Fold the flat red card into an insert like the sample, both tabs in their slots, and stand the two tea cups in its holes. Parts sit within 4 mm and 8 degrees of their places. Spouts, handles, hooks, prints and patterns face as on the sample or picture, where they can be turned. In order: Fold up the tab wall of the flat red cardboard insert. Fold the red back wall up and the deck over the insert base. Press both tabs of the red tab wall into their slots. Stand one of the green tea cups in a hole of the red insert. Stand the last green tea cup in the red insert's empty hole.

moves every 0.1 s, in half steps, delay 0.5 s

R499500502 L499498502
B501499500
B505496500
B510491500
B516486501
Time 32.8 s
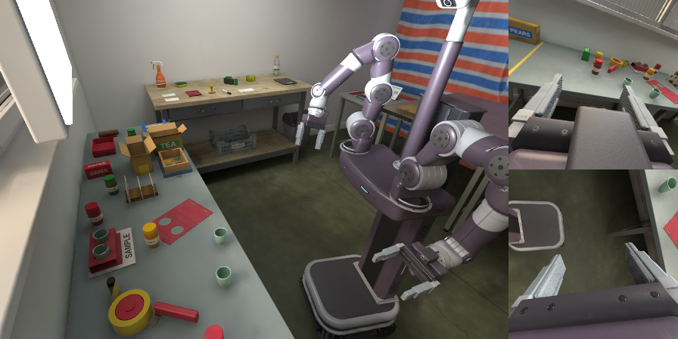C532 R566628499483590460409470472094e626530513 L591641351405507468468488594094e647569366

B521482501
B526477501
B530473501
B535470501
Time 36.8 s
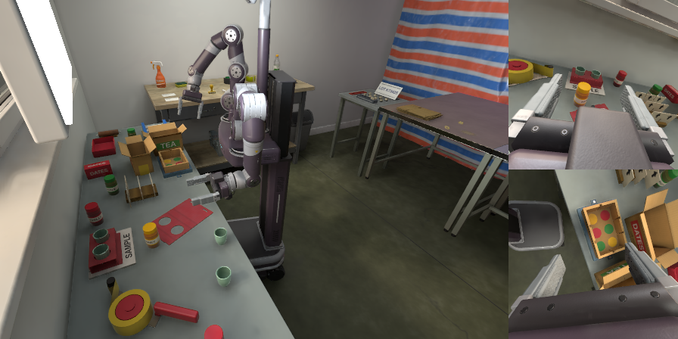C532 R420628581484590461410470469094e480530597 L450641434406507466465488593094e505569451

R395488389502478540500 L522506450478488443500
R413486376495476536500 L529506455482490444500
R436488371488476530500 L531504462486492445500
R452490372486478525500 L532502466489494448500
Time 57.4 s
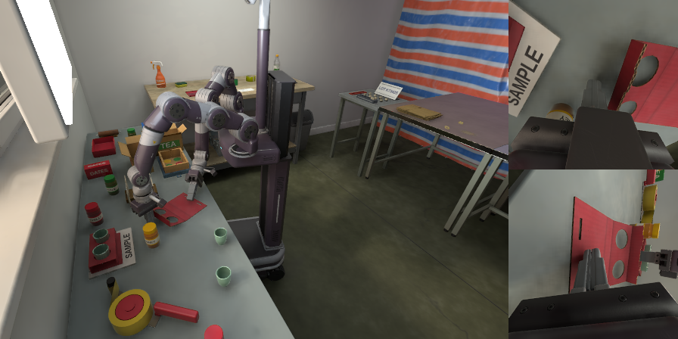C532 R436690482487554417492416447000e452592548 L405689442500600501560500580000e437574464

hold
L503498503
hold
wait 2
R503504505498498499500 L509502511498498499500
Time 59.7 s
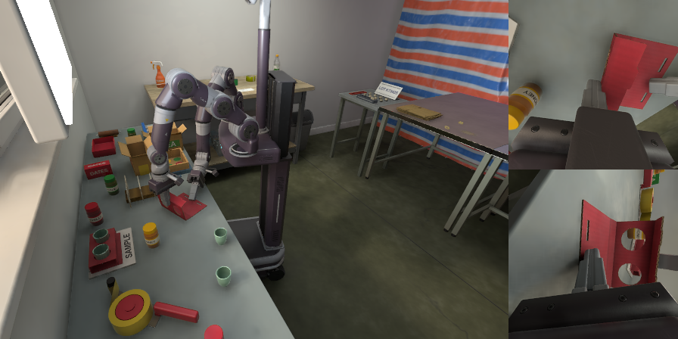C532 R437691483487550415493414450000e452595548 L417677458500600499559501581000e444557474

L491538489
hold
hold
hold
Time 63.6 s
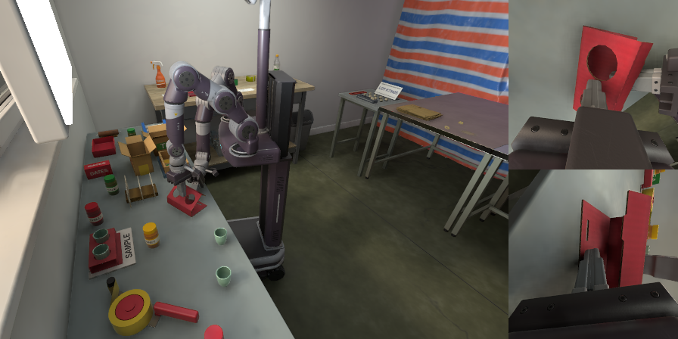C532 R437691483487551415493414450000e452595548 L430678476500600500559500581000e445553482

R509490524504498499500 L500504500
R508484540504494499500
R501482557517490499500 L503504503
R490480564526490498500 L503506505
R474464557521492498500 L503508505
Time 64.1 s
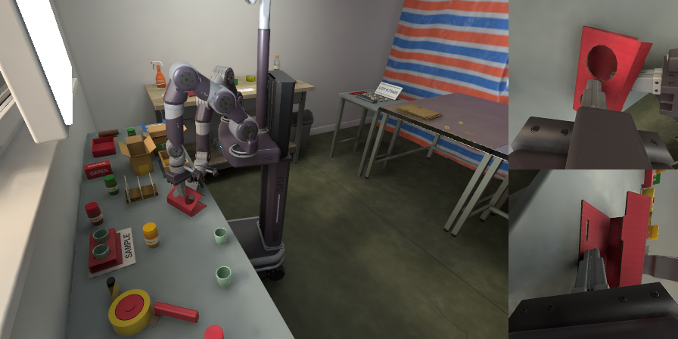C532 R437691483487552415492414449000e453594548 L430678475500600500559500581000e445553482

R460448542 L503510505
R457446522503504499500 L505512506
R461458504500508500500 L505512506
R464478482500510500500 L505512506
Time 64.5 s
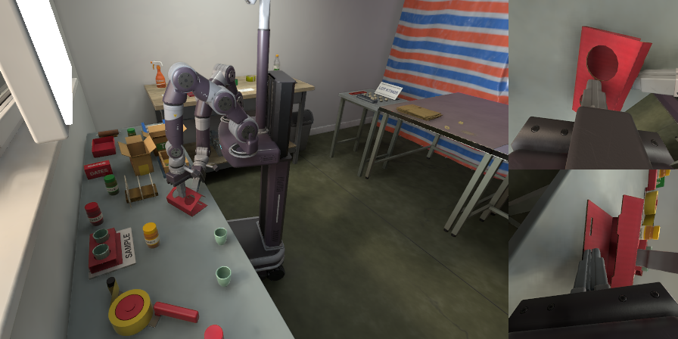C532 R438688491491557418494418443000e451588552 L430679475500600500559500581000e444553482

R465498464500508500500 L503512503
R471514459500506500500 L501510503
R477520467 L501506503
R484520478
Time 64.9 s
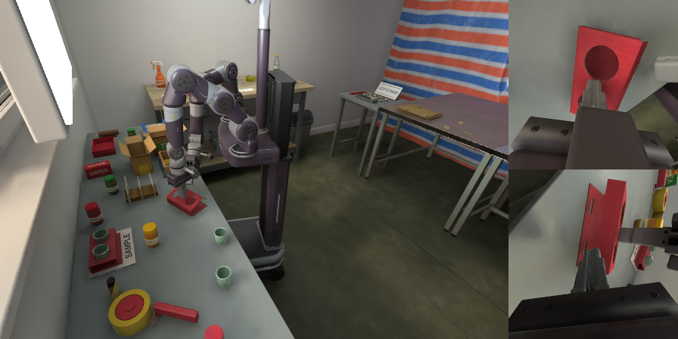C532 R430678500493564424494423436000e447574560 L431681476500600500559500581000e443555482

R491518489
R497512497 L502494501
R498506499 L502488501
L499488502
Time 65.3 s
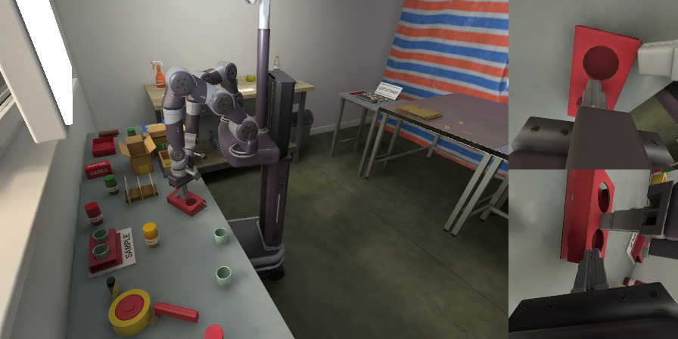C532 R424678493490564424491423436000e445576557 L431683477500600500559500581000e442557481

L499494502
R501500503
hold
hold
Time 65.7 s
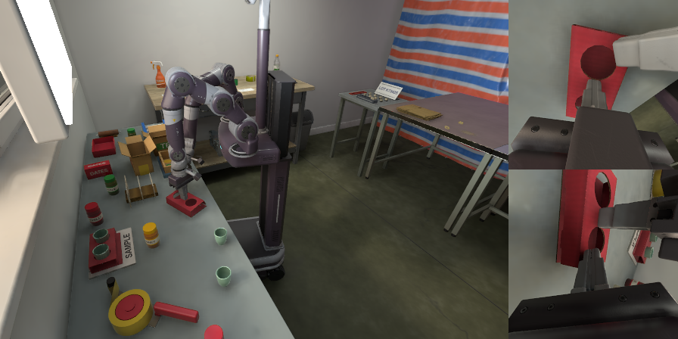C532 R421682490489564424490423436000e443581554 L431682477500600500559500581000e442556482

hold
L503498503
hold
L503498503
hold
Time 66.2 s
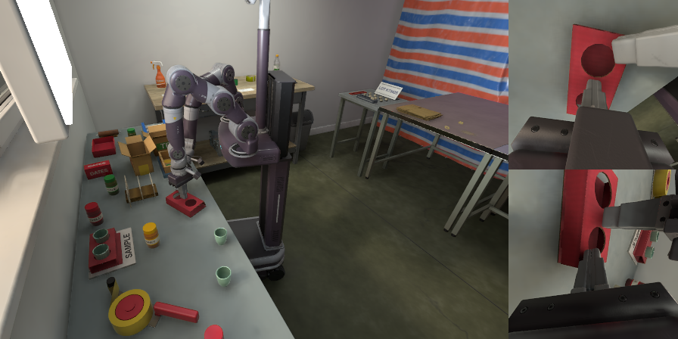C532 R421682490489564424490423437000e443581554 L431682477500600500559500581000e442556482

L501498503
hold
L501498503500500500540
L501496503500500500540
L501494503500500500540
L501494503500500500540
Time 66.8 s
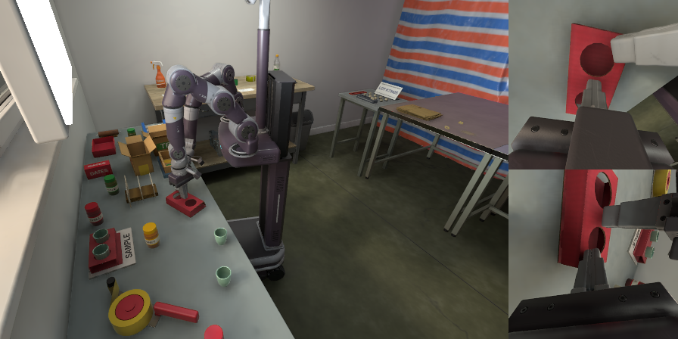C532 R421682490489564424490423437000e443581554 L431681477500600500559500581000e443555482

L502494501500500500540
L502494501500500500524
L501498503
L501504503
L502518501
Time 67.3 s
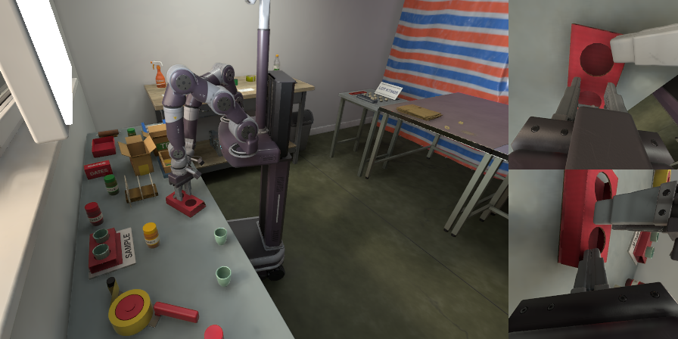C532 R421682490489564424490423437000e443581554 L431681477500600500559500581055e443555482

L500536500
L500546500
R502502501500498500500 L501540503
R502504501 L503524503
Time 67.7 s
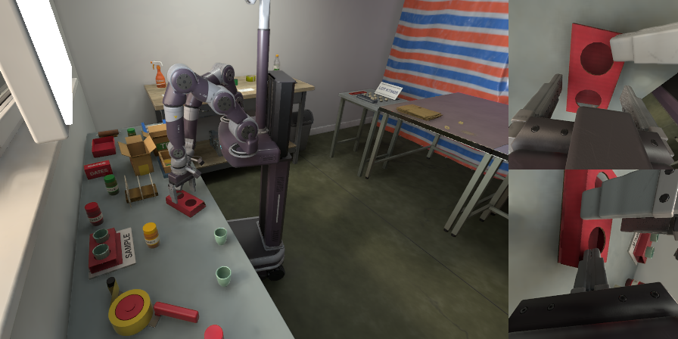C532 R421682490489564424490423437000e443581554 L431681477500600500559500581094e443555482

R501508503 L501508503
R503508505
hold
hold
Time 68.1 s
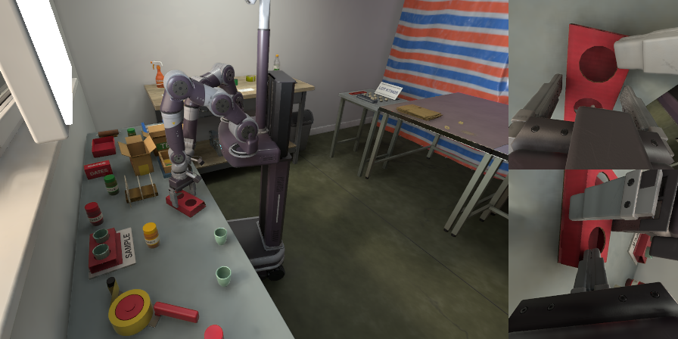C532 R421682490489564424490423436000e443581554 L431688477501600500559499581094e438563480

R503506503 L500498500500500500486
R501504503 L498496499
R503502503
L498498499
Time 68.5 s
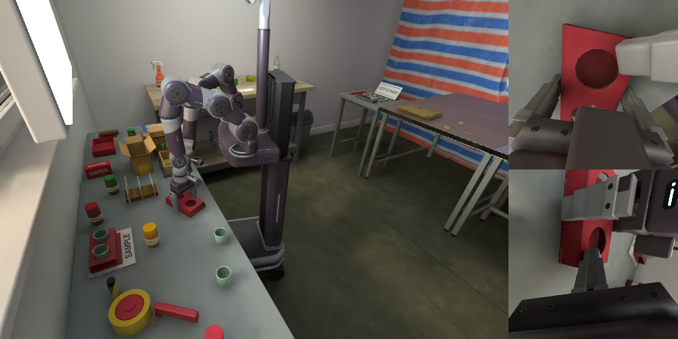C532 R421683490490563423491423437000e443582554 L431690477500600500559500581094e437564479

R504502501
L500498500500500500496
hold
R503506503
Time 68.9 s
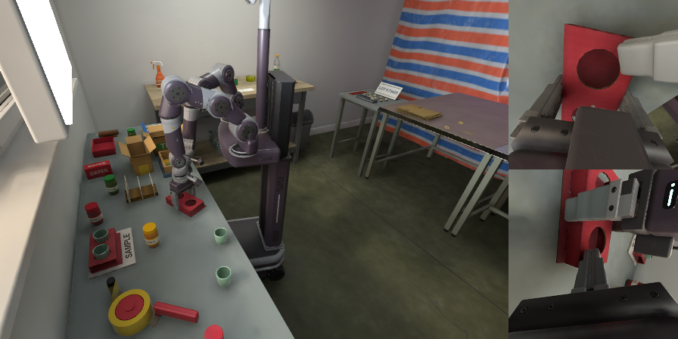C532 R421683490490564424491423437000e443581554 L431690477501600500559499581083e437564479

R503508503 L500500500
R503512503
R503516505 L499502502
R503518505
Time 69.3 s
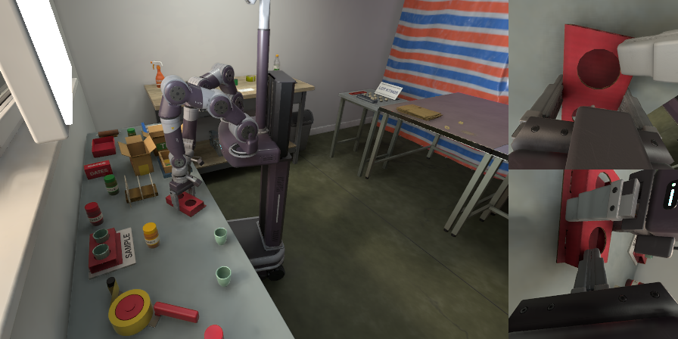C532 R421683490489564424491423437000e443581554 L431690477500600500559500581082e437564479

R503518505
hold
hold
L502502501503500497512
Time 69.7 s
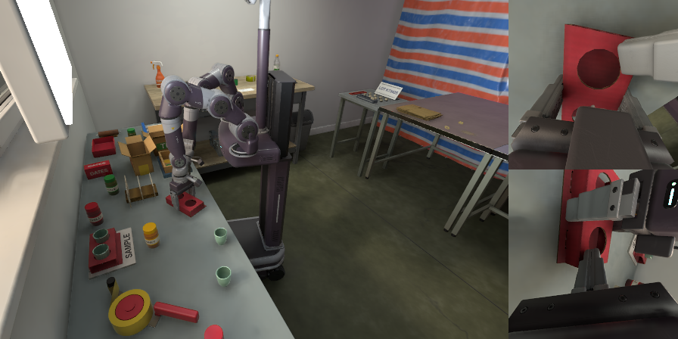C532 R421683490489563423491423437000e443582554 L431691476500600500559500581082e437564479

hold
hold
hold
L501498503
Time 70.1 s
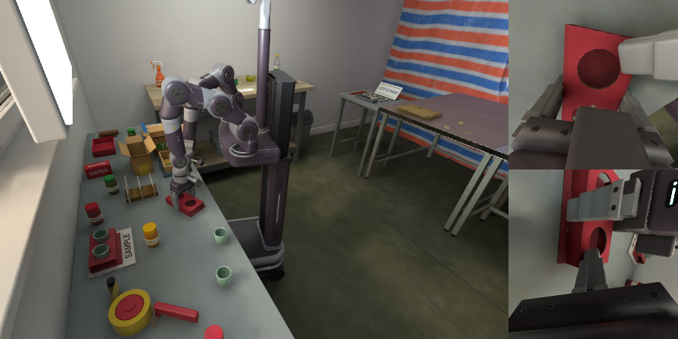C532 R421683490489563423491422438000e442583554 L431691476499600499559501581082e437564479

L499496502
R503510505 L500488500500500500500
R503500503 L500476500
R500488506 L500462500
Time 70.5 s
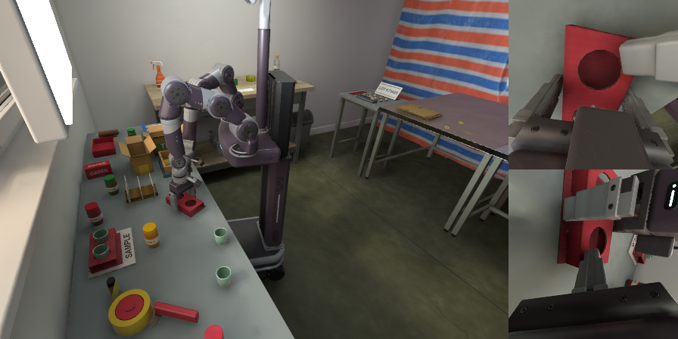C532 R421683490489562423491422438000e442583554 L431691476500600500559500581094e437565479

R497474510 L501448503
R491460514 L503446503
R486456523 L501454503
R481462527 L501468503
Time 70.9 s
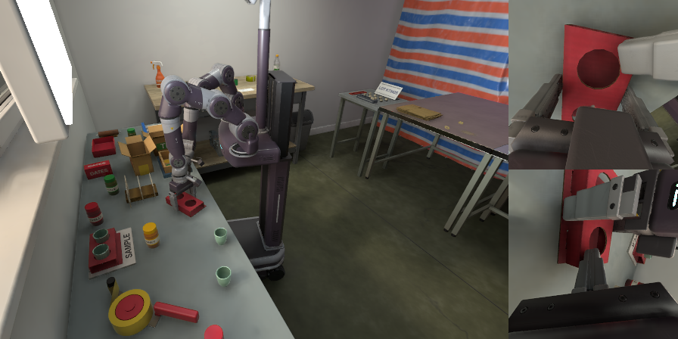C532 R421683490489563423491422438000e443582554 L431689476501600500559499581094e438562479

R478468529 L499480502
R483480522 L499488502
R493490510
hold
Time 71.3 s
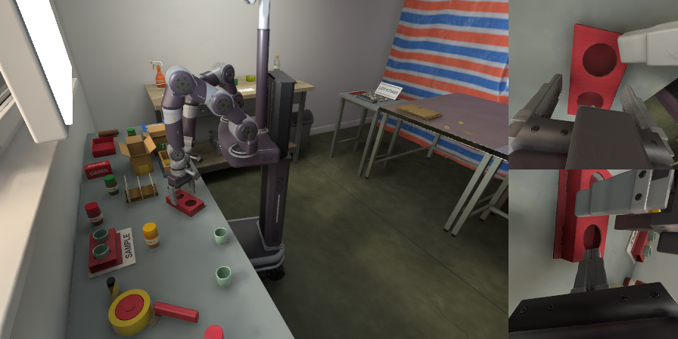C532 R420679491490564424491423437000e443577556 L431681476500600500559500581094e443555482

hold
hold
hold
hold
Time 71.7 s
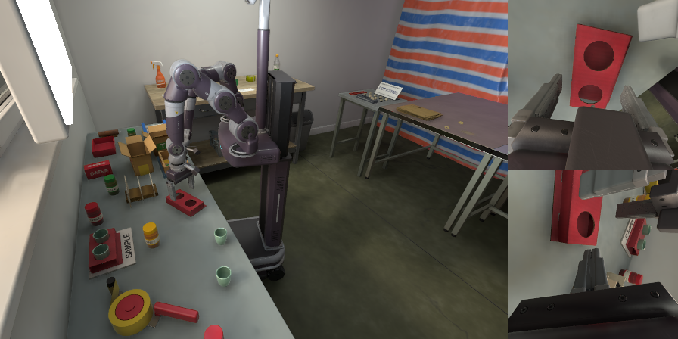C532 R416672497490564424491423436000e441572561 L431676476501600500559499581094e446551483

hold
R502500501
hold
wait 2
B498503501
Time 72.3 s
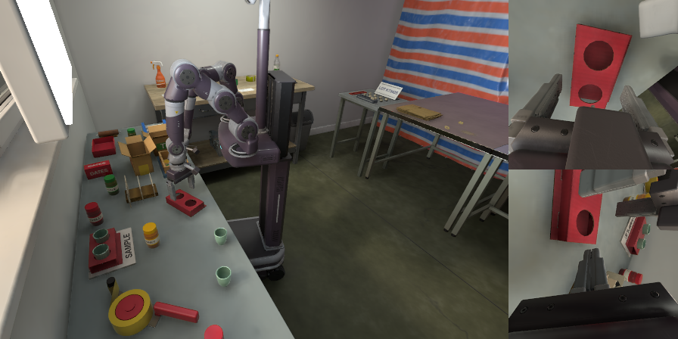C532 R416672497490564424491423436000e441571561 L431676476501600500559499581094e446551483

B493510502
B485520504
B477530507
B471539509
B466546510
B462550511
B461551512
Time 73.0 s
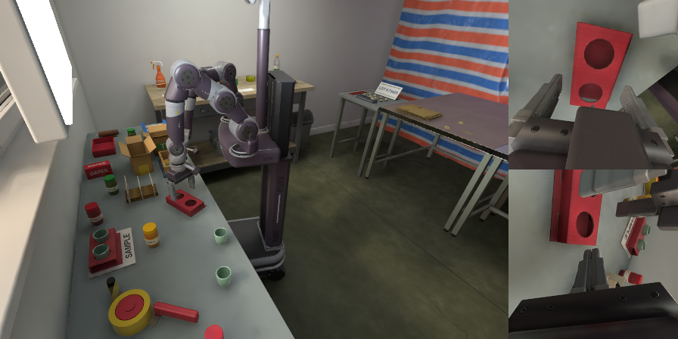C532 R418672495490564424491423437000e445571557 L433676475501600500558499581094e450551480

B462550512
B464547511
B469542509
B475534508
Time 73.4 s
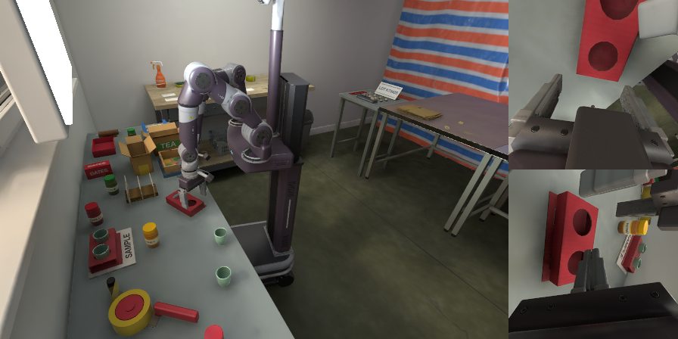C532 R433672481492564424493423436000e457571545 L449676461501600500557499582094e464551468

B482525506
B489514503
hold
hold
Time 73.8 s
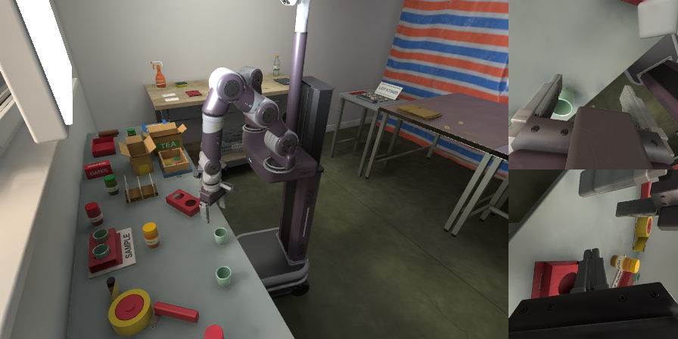C532 R456672461494564424495423436000e478572527 L472676441501600501554499584094e487551449

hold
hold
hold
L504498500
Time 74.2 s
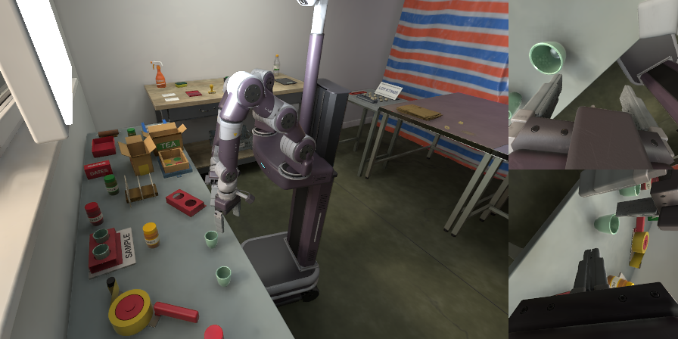C532 R469672450495564424496423436000e489572517 L485676431500600501552499585094e500551440

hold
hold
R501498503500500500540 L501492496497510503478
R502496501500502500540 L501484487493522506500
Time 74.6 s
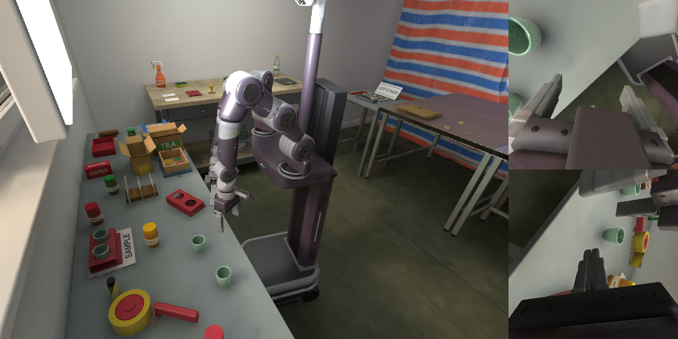C532 R468672451496564423496423436000e488572517 L484676432501600500552499585094e499551440

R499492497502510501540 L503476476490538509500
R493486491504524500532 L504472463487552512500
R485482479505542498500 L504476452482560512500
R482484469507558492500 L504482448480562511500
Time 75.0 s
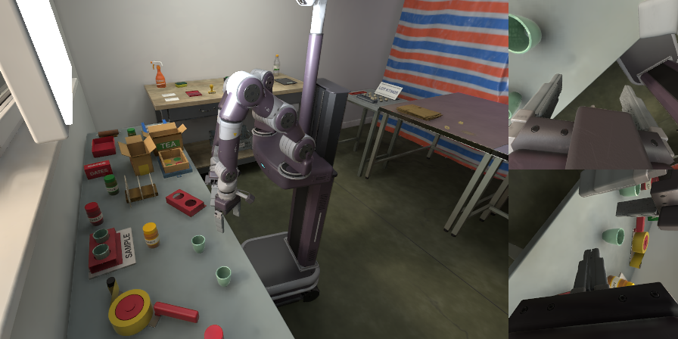C532 R468672451496564423496423436000e488572517 L485676432500600500553500585093e500551440

R482488465506564485500 L505488446478560511500
R483490463505564478500 L505492446477558508500
R483494461503562471500 L505494444474558505500
R485496457502560464500 L504494443474560505500
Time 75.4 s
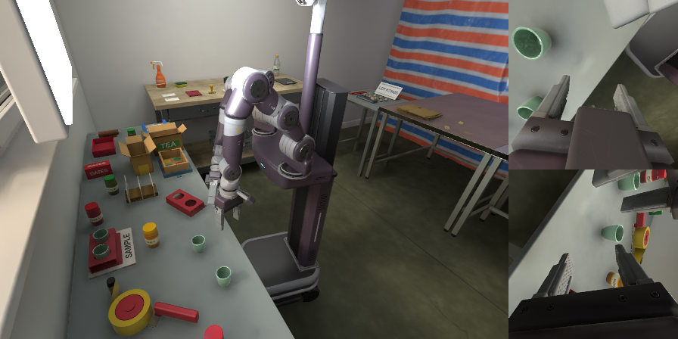C532 R467671450489566425490424435072e491570517 L485672427493600495572508569072e504547439

R488496454496556455500 L504492443473560504500
R492496456492550451500 L505492446473558504500
R493492465490536459500 L505490457476546501500
R496490473490524470500 L506490470483532500500
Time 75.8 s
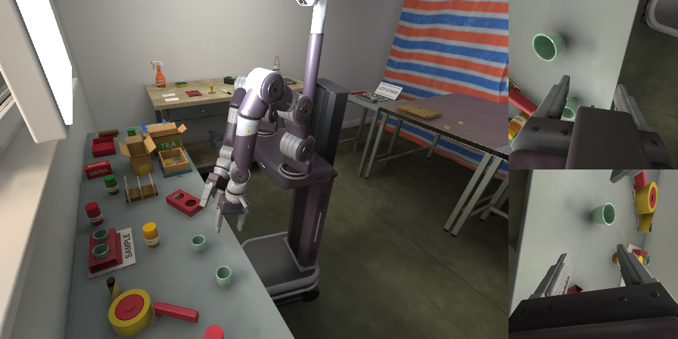C532 R462668441465572441451432446072e500569510 L486670414480597485595523523072e517550439

R495488476491518475500 L503492477485526500500
R495488476490516477500 L503492477485524500500
R495490474488518471500 L505492472483530500500
R497486464482520458500 L505488461477542497500
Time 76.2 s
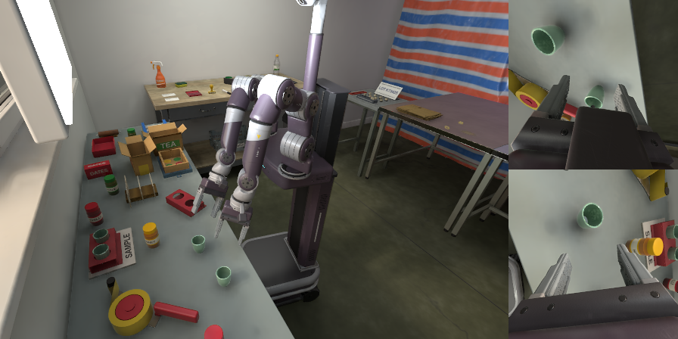C532 R460668432469582452416453473072e495566499 L486669402469593478594526477072e524553437

R497484460480520453500 L506486453471552497500
R496484466482514460500 L506484448469556496500
R498488478486508475500 L505486455472550495500
R499492491492504488500 L505488465478536495500
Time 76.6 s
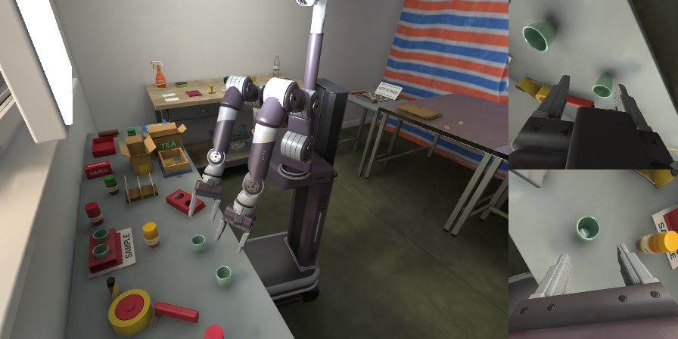C532 R459667427477584451407466485072e492565496 L487668397465590475588523458072e526554437

L504490480486522498500
hold
L502496501497502501500
hold
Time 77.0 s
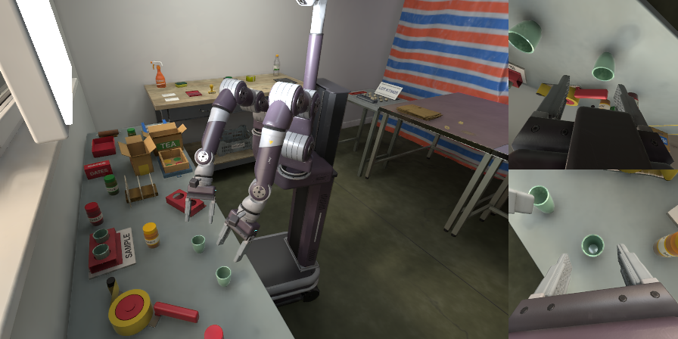C532 R458665419496581442400497502072e485570496 L487666386456586473564508423072e531557433

hold
R501512496 L496510500
R502526490 L492526499
R500544483 L486544497
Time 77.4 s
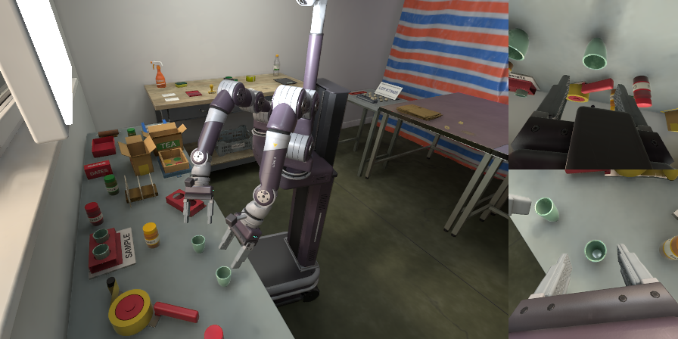C532 R458665418498580440400500503072e485570496 L488664382453584472552500415072e532558432

R500554478 L483554495
R501556481 L483556495
R502550486 L486550497
R499538491 L492536499
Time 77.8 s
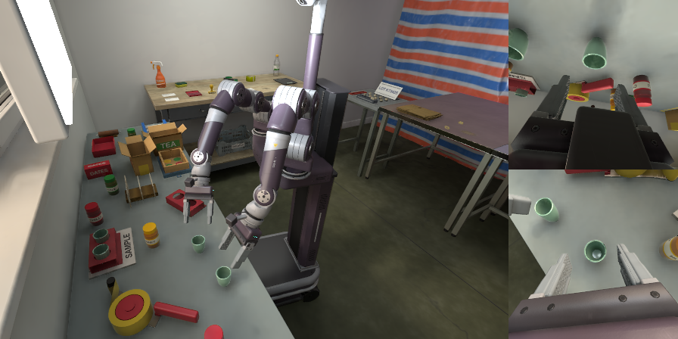C532 R458666418498580440400500503072e485571496 L487665382453583471552500415072e531559432

R500524496 L496522500
R501510498 L499510502
hold
hold
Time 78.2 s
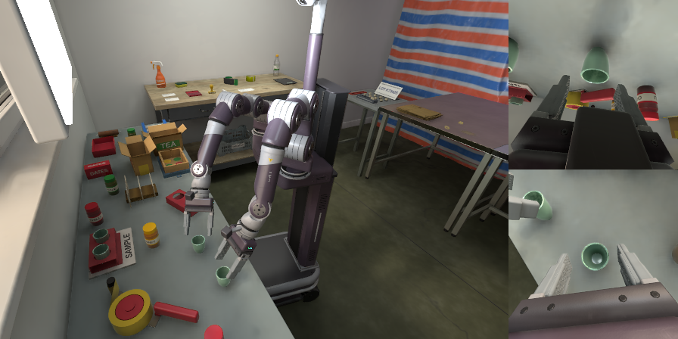C532 R458677414498580441400500503072e484581491 L484676380453584472552500415072e528568429

hold
hold
hold
hold
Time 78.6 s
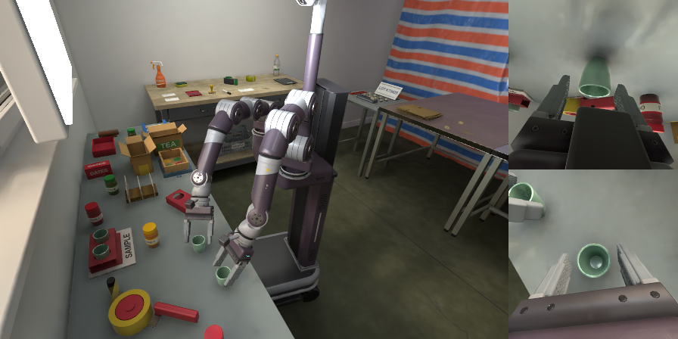C532 R458683412498580440400500503072e483587489 L482682380453584472552500415072e527574427

R502498505
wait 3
R501496503500500500471 L501496503500500500471
hold
R501498503 L501498503
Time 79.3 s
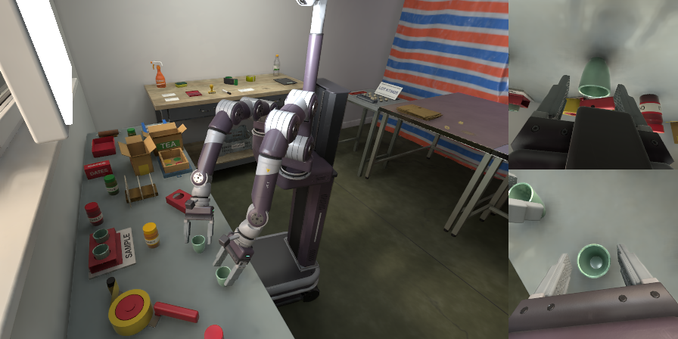C532 R458683412498580440400500503072e483587489 L482682380453583471552500415072e527574427

hold
R501490503 L501490503500502500500
R501472503500504500494 L501476503500506500494
R498444510500508500500 L499450508498512499500
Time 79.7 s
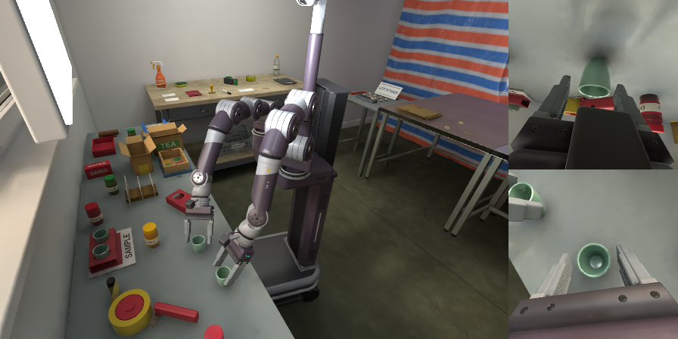C532 R458682412498580440400500503054e483587489 L482682380453584471552500415054e527574427

R492416525500512500500 L497424518500520500500
R480414550500514500500 L494418541500526500500
R469438578500516500500 L491434570500528500500
R458468599500516500500 L487458592500528500500
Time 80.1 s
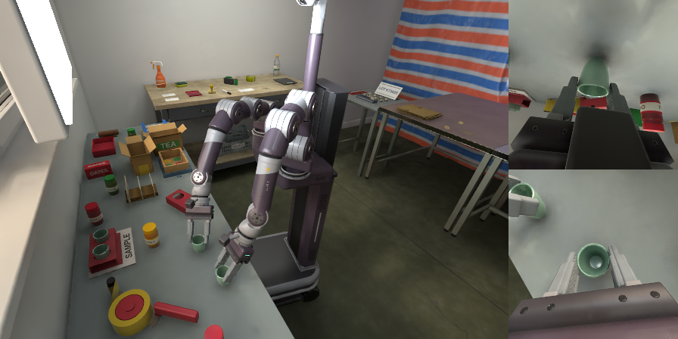C532 R458681412498580441400500503048e483586489 L482681380453584472551500414048e527573427

R454488609500516500500 L485480602500528500500
R453498611502514501500 L485494606502526501500e495480533
R452500612502514501500e488486530 L487500607502526501500e491482527
R453500611502516501500 L487500607502526501500e489482528
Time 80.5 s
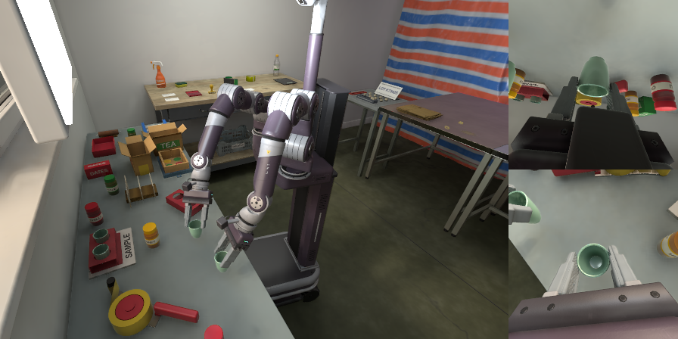C532 R455666418493580441401500512047e485573494 L482667386449584479538500408048e528561429

R453500611500516500500 L486500609502528501500e486484529
R454500613500516500500e487492533 L486498609502528501500e488488530
R452500612500516500500e473482556 L486498609500528500500e484488530
R453500611502514501500e473488556 L489498608500526500500e482488529
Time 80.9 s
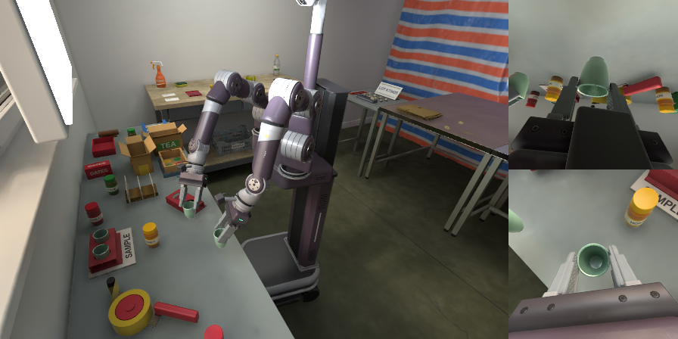C532 R444664443485580442403500524047e480562509 L478663409446584490518499402048e529554441

R454506609502514501500e475496557 L490500606502526501500e481492531
R461510590500514500500 L491500591502522501500e484494528
R473518562500512500500 L494500569502516501500
R486516535 L497498540502510501500
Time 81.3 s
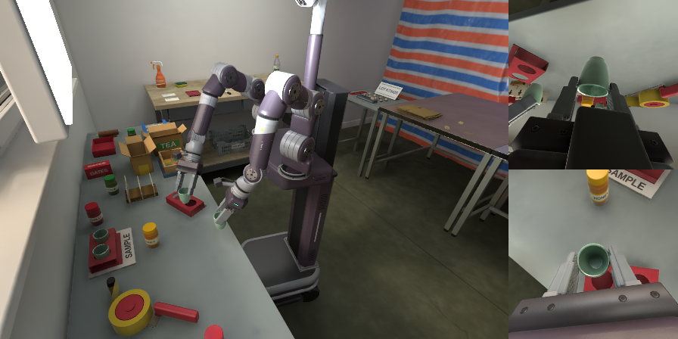C532 R434663466479580444407500535047e475558521 L475663431445584500499499400048e527551448

L500498517
L500498504500502500500
R502498501
hold
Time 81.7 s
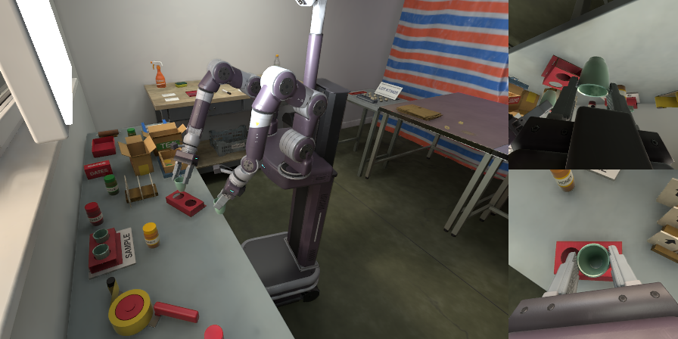C532 R427665483474580446410500543047e471558529 L474663448446584508485499401048e525549453

R499502497
R497510492
R494520487
R492532482
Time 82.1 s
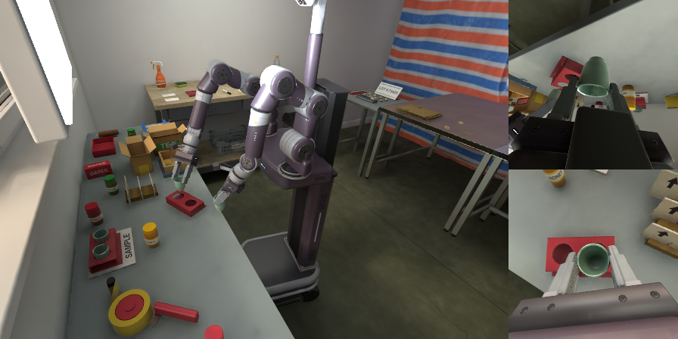C532 R425667486473580447411500545047e469559531 L473663451446584510481500402048e524549455

R492538484
R496540490
R499538497
R502532501
R501522503
